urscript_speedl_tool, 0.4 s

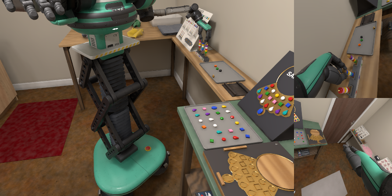R -226 71 418, 0 100 0, 70 0 -72, 30, tips 55 104 74, 27 143 97, 5 153 102, -18 145 97, -40 123 85. L 374 416 1329, 0 100 0, -79 0 61, 5, tips 15 -36 124, 21 -58 126, 4 -54 124, -13 -49 122, -27 -52 109. Base. Camera 1334, -2 55 84, 100 4 0

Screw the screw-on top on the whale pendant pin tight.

speedl(in_tool([0.000, 0.000, 0.000, 0.00, 0.00, 0.00]), a=5) # right
rq_move(177) # right
set_thumb([0.000, 0.000, 0.000]) # right
set_index([0.000, 0.000, 0.000]) # right
set_middle([0.000, 0.000, 0.000]) # right
set_ring([0.000, 0.000, 0.000]) # right
set_little([0.000, 0.000, 0.000]) # right
speedl(in_tool([-0.002, -0.005, 0.001, 0.00, 0.00, 0.69]), a=5) # left
rq_move(255) # left
set_thumb([0.000, 0.000, 0.000]) # left
set_index([0.000, 0.004, 0.000]) # left
set_middle([0.002, 0.002, 0.000]) # left
set_ring([0.000, 0.000, 0.000]) # left
set_little([0.000, 0.000, 0.000]) # left
set_base([0.000, 0.000, 0.000])
